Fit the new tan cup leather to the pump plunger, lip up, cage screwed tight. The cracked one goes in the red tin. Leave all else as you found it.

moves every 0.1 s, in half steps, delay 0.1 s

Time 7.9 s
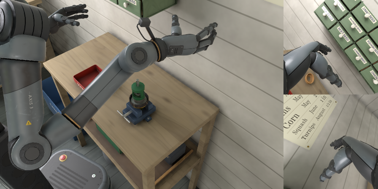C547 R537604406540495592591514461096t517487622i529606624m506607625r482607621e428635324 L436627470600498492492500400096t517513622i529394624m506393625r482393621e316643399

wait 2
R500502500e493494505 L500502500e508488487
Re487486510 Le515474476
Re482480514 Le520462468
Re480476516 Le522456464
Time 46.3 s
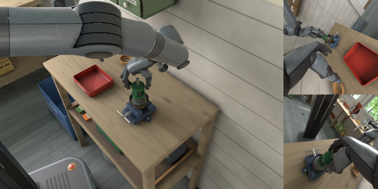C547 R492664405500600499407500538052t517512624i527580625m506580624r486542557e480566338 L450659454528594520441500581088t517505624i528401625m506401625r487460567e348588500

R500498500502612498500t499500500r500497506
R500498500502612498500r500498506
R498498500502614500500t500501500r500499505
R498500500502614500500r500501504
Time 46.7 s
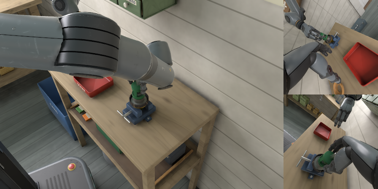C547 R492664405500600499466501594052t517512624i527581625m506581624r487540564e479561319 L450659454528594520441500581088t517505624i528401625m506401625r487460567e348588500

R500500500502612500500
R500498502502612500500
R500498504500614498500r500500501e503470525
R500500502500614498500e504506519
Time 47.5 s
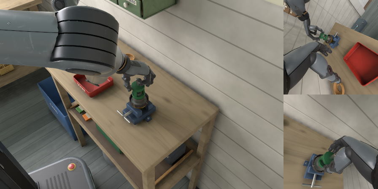C547 R492664404499600501597500525052t517512624i527581625m506581624r487540567e480561325 L450659454528594520441500581088t517505624i528401625m506401625r487460567e348588500

R500500502498612500500e501542573
R498500502498614500500
R498500500496614500500e491546569
R498502498496612500500
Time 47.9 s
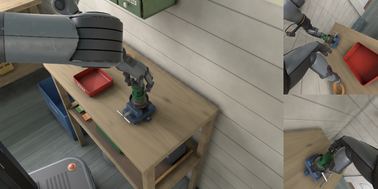C547 R492664405500600501583501445052t517512624i527581625m506581624r487540567e479571339 L450659455528594520441500581088t517505624i528401625m506401625r487460567e348588500

R498500500498604500500e489526559
R498500500498566500500
R500498502498524500500
R500498500500504500500
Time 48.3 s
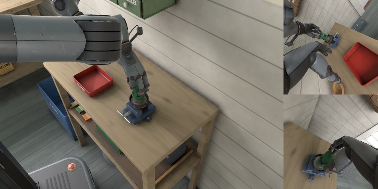C547 R492664405500600500547500411052t517512624i527581625m506581624r487540567e478575347 L450659455528594520441500581088t517505624i528401625m506401625r487460567e348588500

hold
Rt500503500i500497500m500498500
R500500500t500505500i500495500m500495500
R500500500500498500500t500505500
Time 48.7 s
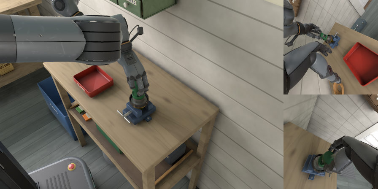C547 R492663404500600500546500411048t517514624i526578625m506579624r487540567e478575347 L450659454528594520441500581088t517505624i528401625m506401625r487460567e348588500

R500500500500492500500t500499500i500496500m500495500
R500500500500482500500t501510498i500495499m500497499r500500499
R500498500500454500500t501522496i499490499m500492498r500500497
R500498500500424500500t502529493i499487498m500490497
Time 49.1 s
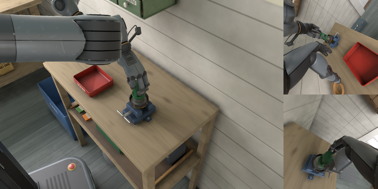C547 R492664405500600500561500421043t517516623i526576624m506576624r487541566e478573345 L450659454528594520441500581088t517505624i528401625m506401625r487460567e348588500

R500498500500402500500t501525495i499488498r500500497e511456457
R500498500500392500500i499487498m500489497r500500497
R500498500502388500500t502521496i499488498m500490498r500500497e506454434
R500498500502388500500t502518497i499490499m500492498r500500497
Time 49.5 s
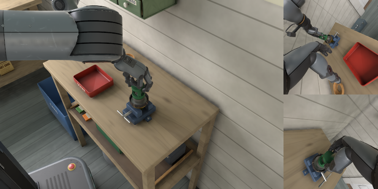C547 R492664405500600500599500486042t516517623i526576625m506576624r487541562e480564334 L450659454528594520441500581088t517505624i528401625m506401625r487460567e348588500

R500498500500388500500t502516498i499492499m500493499r500500497e497460429
R500498500500388500500t501514498i499493499m500494499e492462433
R500498500500388502500t501513498m500495499r500501497
R500498500502388502500t501512499i500494499e490476452
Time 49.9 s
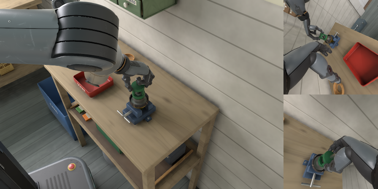C547 R492663405500600499577500563043t517517624i526576625m506576625r487541559e479557320 L450659454528594520441500581088t517505624i528401625m506401625r487460567e348589500

R500500500502386502500t501511499
R498500500500386500500m500495499r500501499
R498500500500388500500
R500500500500388502500
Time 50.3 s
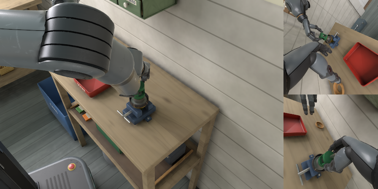C547 R492663405501600500504500600043t517516624i526576625m506576625r487542557e478556317 L450659454528594520441500581088t517505624i528401625m506401625r487460567e348588500

R498500500500388502500
R498500500500390502500
R498500500500390502500
R498500500498388502500
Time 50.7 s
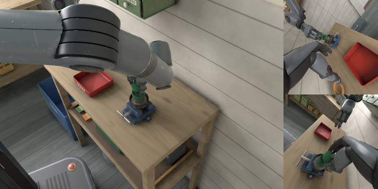C547 R492663405501600501429500570043t517516624i526576625m506576625r486542557e480561329 L450659454528594520441500581088t517505624i528401625m506401625r487460567e348588500

R498500500498388502500
R498500500498388502500
R498500500498388500500
R498500500498396500500
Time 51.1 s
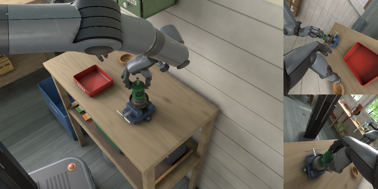C547 R492663405500600501400500494043t517516624i526576625m506576625r486542557e478567349 L450659455528594520441500581088t517505624i528401625m506401625r487460567e348588500

R498500500498436500500
R498500500498476500500
R498500498500496500500
hold
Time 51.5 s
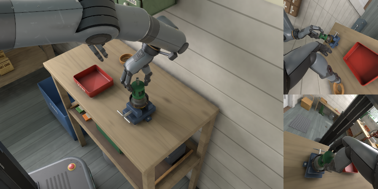C547 R492663405500600500406500466043t517516624i526576625m506576625r486542557e476568356 L450659454528594520441500581088t517505624i528401625m506401625r487460567e348588500

Rt500509499i500496500m500497499
R500500500t500503500i500499500m500499500
R500500500500504500500t501500500i500501500m500501500
R498500498500508500500t500499500i500501500m500501500
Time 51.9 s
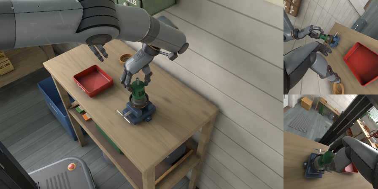C547 R492663405500600500406500467045t517515624i526577625m506576625r486542557e476568356 L450659455528594520441500581088t517505624i528401625m506401625r487460567e348588500

R500500498500518500500t500498500i500502500m500502500
R500502500500546500500t501498500i500503500m500503500
R500500500500576500500t501497500i500504500m500503500
R500500498500598500500i500502500
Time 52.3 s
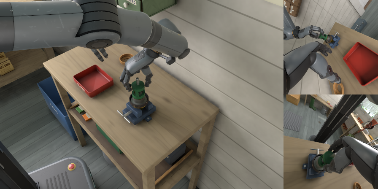C547 R492663405500600499400500499051t517513624i527580625m506579625r486542557e478568349 L450659455528594520441500581088t517505624i528401625m506401625r487460567e348588500

R500498498502608500500t500499500m500502500r500499504
R498498498502612500500r500499505
R500498500502614500500t499501500r500500506
R500498502502614500500r500499506
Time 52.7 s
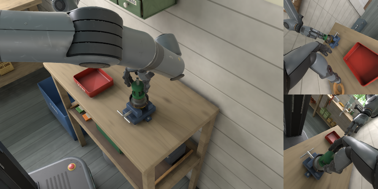C547 R492663404500600499431501572053t517512624i527581625m506581625r487541561e480563328 L450659454528594520441500581088t517505624i528401625m506401625r487460567e348588500

R500498502502614498500
R498498500502612498500r500499503
R498498500502612500500
R500498502502612500500r500500501
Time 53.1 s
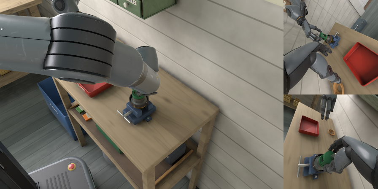C547 R492663404500600500507500600052t517512624i527581625m506581625r487540566e478557316 L450659454528594520441500581088t517505624i528401625m506401625r487460567e348588500

R500498504500612500500
R500498502500614498500e505500523
R500500498498614498500e506534517
R499502494498612500500
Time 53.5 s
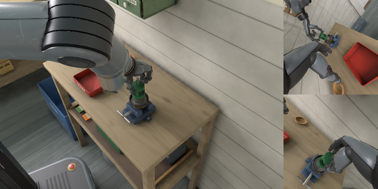C547 R492663405499600501579500562053t517512624i527581625m506581625r487540566e479556321 L450659455528594520441500581088t517505624i528401625m506401625r487460567e348588500

R500502496498612500500e511538558
R500500500498612498500
R498500502496612498500e501540573
R498500502498612500500
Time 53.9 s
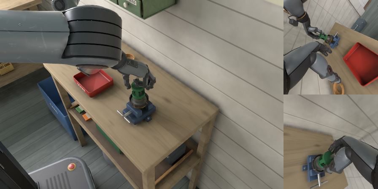C547 R493663404500600501599501484053t517512624i527581625m506581625r487540566e480564333 L450659454528594520441500581088t517505624i528401625m506401625r487460567e348588500

R498500502498612500500e492546566
R498502498498612500500e490542565
R498498500498606500500e489530557
R498498502498566500500
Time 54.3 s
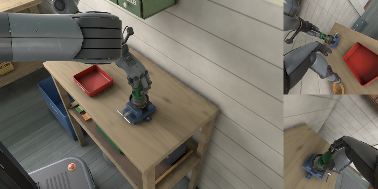C547 R492663404500600501556501417053t517512624i527581625m506581625r487540566e478573345 L450659454528594520441500581088t517505624i528401625m506401625r487460567e348588500

R498498502498524500500
hold
hold
Rt500502500i500497500m500497500
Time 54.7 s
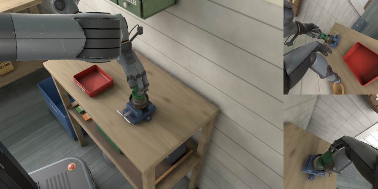C547 R492663404500600500547500412053t517512624i527581625m506581625r487540566e478574347 L450659454528594520441500581088t517505624i528401625m506401625r487460567e348588500

R502500502500498500500t500504500i500495500m500495500
R502500502500492500500t500504500m500495500
R500500500500484500500t500505500i499495500m500495500
R498500498500456500500t500499500i500499500m500495500e506478485
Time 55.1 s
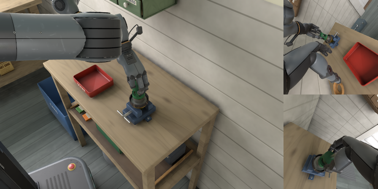C547 R492663405500600500552500414046t517515624i526577625m506577625r487540566e478573347 L450659455528594520441500581088t517505624i528401625m506401625r487460567e348588500

R500500498500424500500t500506499i500496499m500497499
R500498500500402500500t501519496i499491498m500493497r500500498
R498498502500394500500t502531493i499486497m500488496r500500497e509456445
R500498500500390500500t502532492i499484497m500487496
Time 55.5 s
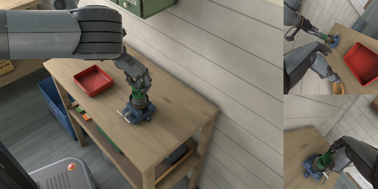C547 R492663405500600499594499465043t517517624i526576624m506575624r487540565e480566338 L450659454528594520441500581088t517505624i528401625m506401625r487460567e348588500

R500498500502390502500t503532491i499482496m500484495r500500497e502452432
R500498500502390502500r500500497
R500498500502390500500e492466431
R498498500500390500500r500500497e489484426
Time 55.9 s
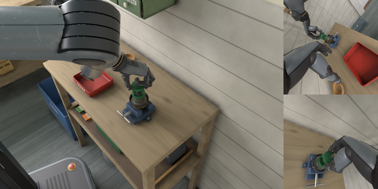C547 R492663405500600500590500544042t516517624i526576624m506575624r487540561e480557324 L450659454528594520441500581088t517505624i528401625m506401625r487460567e348588500

R498498502500390500500
R500498502502390502500
R498498500502390502500r500501498
R498498500500390500500
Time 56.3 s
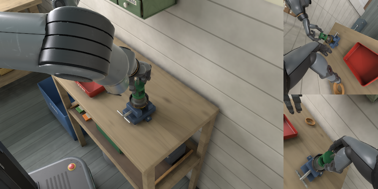C547 R492663405501600500529500596042t516517623i526576624m506575624r487541559e478556315 L450659454528594520441500581088t517505624i528401625m506401625r487460567e348588500

R498498500500390502500e507512527
R498498500500390502500r500501498
R498498500498390502500
R498498500498390502500
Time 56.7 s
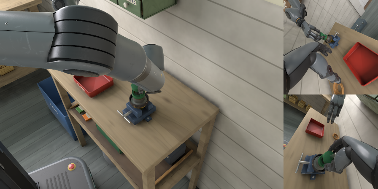C547 R492663405501600500449500586042t516517623i526576624m506575624r487542557e480559324 L450659454528594520441500581088t517505624i528401625m506401625r487460567e348588500

R500498500500390500500
R500498500500392500500
R498498500498392500500
R498498500498390500500
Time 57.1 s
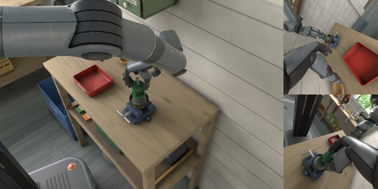C547 R492663405500600501402500522042t516517623i526576624m506575624r486542556e480565343 L450659455528594520441500581088t517505624i528401625m506401625r487460567e348588500

R500496502498398500500
R500492502498436500500
R498486500498476500500
R498476498
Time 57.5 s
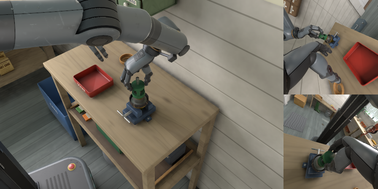C547 R492662405500600500404500472042t516517623i526576624m506575624r486542556e477567354 L450659455528594520441500581088t517505624i528401625m506401625r487460567e348588500

R498466498
R498464500
R500468502
Rm500487496r500501500
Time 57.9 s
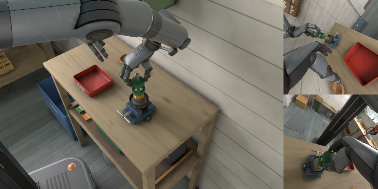C547 R492655404500600500404500473041t516517623i526576624m506572624r486542556e478562352 L450659454528594520441500581088t517505624i528401625m506401625r487460567e348588500

hold
R498498500
hold
R500496500500504500500t504529493i499483497m500491498
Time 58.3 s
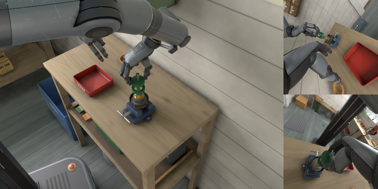C547 R492655405500600500404500473040t516518623i526576625m506571623r486543556e478562352 L450659454528594520441500581088t517505624i528401625m506401625r487460567e348588500

R500498500500522500500t504526494i499485497m500492498
R500498500500544500500t504524495m500493498
R500498498500568500500t504522495m500493498
R500498496500586500500t503521495i499485497m500494498e511480429
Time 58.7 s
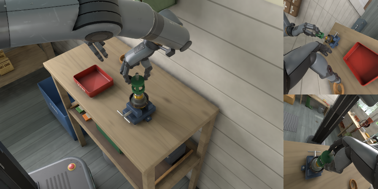C547 R492655405500600500400500503040t517517623i526577625m506572624r486543556e479561346 L450659455528594520441500581088t517505624i528401625m506401625r487460567e348588500

R499498496502578500500t503520496i499486498
R500496498502558500500 L500500496
R508496499502538498500t502519497m500495499 L507502489
R521498493504522497500 L521502476
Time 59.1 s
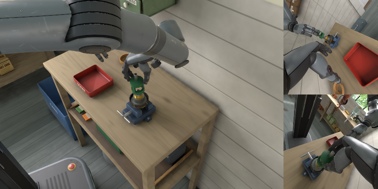C547 R493655404501600500412501547041t517517623i526577625m506572624r486543556e480558334 L451659453528594520441500581088t517505624i528401625m506401625r487460567e349589500

R540502485507522495500 L540504453498500502500
R557504477509528495500 L557506430
R566506472511534493500i499487497 L569506418500500502500
R568510472511536491500 L571506412500500502500
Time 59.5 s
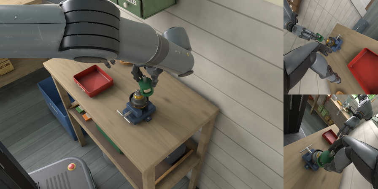C547 R504656401505600506423500564041t516517624i526577625m506572624r486543556e480560326 L462661440527594519441500581088t517506624i528401625m506401625r487460567e363599495

R563522476511536491500 L571506412498500502500e594544459
R557536479511536491500 L569506416498500502500e592534455
R553556480509536489500 L569506416
R551568482509536489500 L569508416498502502500
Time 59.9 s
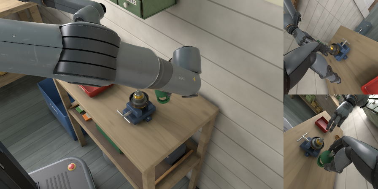C547 R518664396514598511443499582041t516517624i526577625m506572624r486543556e479567320 L477663422525595518441500581088t517506624i528401625m506401625r487460567e383608485

R547574482511536491500 L567506417
R542572483511536491500 L562506423
R534568486511532489500 L545504443500500500500
R523560491509528491500 L526502465
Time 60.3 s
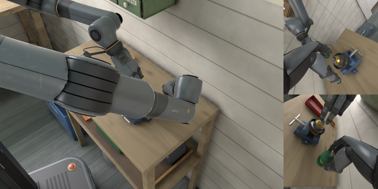C547 R528679392523596514466495594041t517517624i526577625m506572624r486543556e476581317 L490664406523596518442499581088t517506624i528401625m506401625r487460567e398611472

R508542497505522493500 L512500485
R500524502503514494500
R496510503
hold
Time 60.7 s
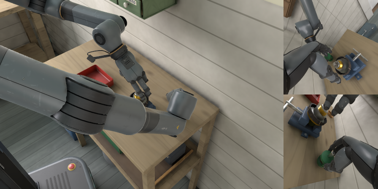C547 R529686392528595513477493597041t517517624i526577625m506572624r486543556e473588315 L492664404524596517442500581088t517506624i528401625m506401625r487460567e400611470

hold
hold
hold
L498498500
R498496502
